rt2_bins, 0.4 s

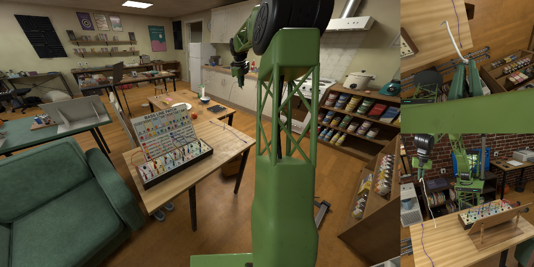R 916 -109 1244, 15 -26 -95, 57 -76 30, 9. Base. Head -2 35. Camera 28 192 1493, 82 -3 -57, -3 -100 0

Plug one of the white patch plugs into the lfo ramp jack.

0 90 109 130 129 138 124 255 128 128 128 128 128
